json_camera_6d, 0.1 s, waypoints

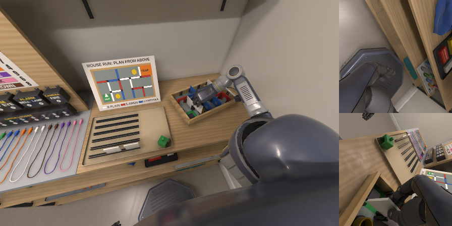R 172 -53 667, -16 35 92, -90 33 -28, 3, tips 15 36 125, 24 54 126, 7 55 125, -10 40 64, -22 39 57. L -256 571 545, 87 -29 40, 31 -31 -90, 96, tips 15 12 123, 21 -106 124, 4 -106 125, -13 -107 122, -28 -104 102. Base. Head -25 52. Camera 1466, 0 -61 -79
{"right": {"position": [0.172, -0.053, 0.667], "rotation": [0.406, 0.875, -0.265, -0.901, 0.333, -0.279], "gripper": 0.003, "thumb": [0.015, 0.036, 0.125], "index": [0.024, 0.054, 0.126], "middle": [0.007, 0.055, 0.125], "ring": [-0.010, 0.040, 0.064], "little": [-0.022, 0.039, 0.057]}, "left": {"position": [-0.256, 0.571, 0.545], "rotation": [-0.387, -0.904, 0.183, 0.308, -0.314, -0.898], "gripper": 0.096, "thumb": [0.015, 0.012, 0.123], "index": [0.021, -0.106, 0.124], "middle": [0.004, -0.106, 0.125], "ring": [-0.013, -0.107, 0.122], "little": [-0.028, -0.104, 0.102]}, "base": [0.000, 0.000, 0.000], "head": [-0.435, 0.913]}

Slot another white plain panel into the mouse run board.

{"right": {"position": [0.172, -0.051, 0.671], "rotation": [0.391, 0.892, -0.226, -0.904, 0.325, -0.279], "gripper": 0.000, "thumb": [0.016, 0.040, 0.124], "index": [0.024, 0.052, 0.125], "middle": [0.006, 0.054, 0.125], "ring": [-0.010, 0.040, 0.064], "little": [-0.021, 0.039, 0.057]}, "left": {"position": [-0.256, 0.571, 0.545], "rotation": [-0.388, -0.903, 0.183, 0.307, -0.314, -0.899], "gripper": 0.096, "thumb": [0.015, 0.012, 0.123], "index": [0.021, -0.106, 0.124], "middle": [0.004, -0.106, 0.125], "ring": [-0.013, -0.107, 0.122], "little": [-0.028, -0.104, 0.102]}, "base": [0.000, 0.000, 0.001], "head": [-0.429, 0.911]}
